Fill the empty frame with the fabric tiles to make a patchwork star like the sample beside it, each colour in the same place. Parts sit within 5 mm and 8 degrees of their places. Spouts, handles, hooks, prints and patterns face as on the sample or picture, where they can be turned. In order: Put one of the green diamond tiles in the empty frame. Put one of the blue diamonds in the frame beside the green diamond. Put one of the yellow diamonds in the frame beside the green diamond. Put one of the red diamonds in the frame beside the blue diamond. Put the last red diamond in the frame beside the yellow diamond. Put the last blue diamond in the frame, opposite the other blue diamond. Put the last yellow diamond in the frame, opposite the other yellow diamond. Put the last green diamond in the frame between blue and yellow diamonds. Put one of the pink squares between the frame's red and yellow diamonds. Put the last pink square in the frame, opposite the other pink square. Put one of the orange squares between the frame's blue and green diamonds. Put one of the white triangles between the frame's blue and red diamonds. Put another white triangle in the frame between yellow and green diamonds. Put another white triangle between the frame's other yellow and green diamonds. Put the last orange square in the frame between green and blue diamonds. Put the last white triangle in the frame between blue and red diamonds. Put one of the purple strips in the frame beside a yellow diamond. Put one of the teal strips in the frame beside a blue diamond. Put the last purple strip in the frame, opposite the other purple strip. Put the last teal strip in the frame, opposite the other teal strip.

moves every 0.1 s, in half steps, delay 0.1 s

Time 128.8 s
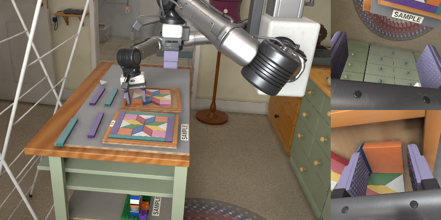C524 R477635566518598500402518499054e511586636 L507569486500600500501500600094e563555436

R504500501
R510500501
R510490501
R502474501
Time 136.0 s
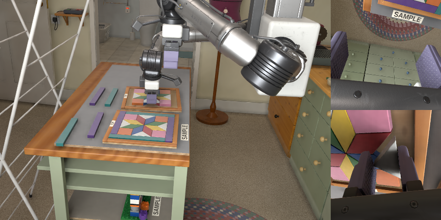C524 R492632563500597525502525403032e510580630 L507570487500600500501500600094e563555436

R501516502
R501510502
R499504502e499492502
Re500496500
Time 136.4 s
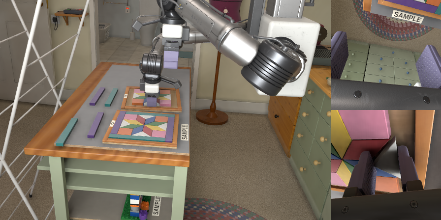C524 R492635563500597525502525403032e510581631 L507570487500600500501500600094e563555436

hold
hold
hold
R500500500500500500510
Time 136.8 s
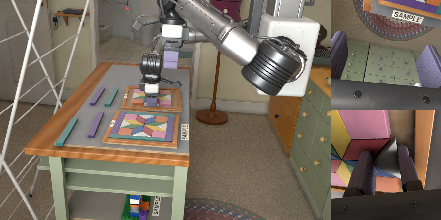C524 R492635563500597525502525403032e510581631 L507570487500600500501500600094e563555436

R500500500500500500508
hold
hold
hold
hold
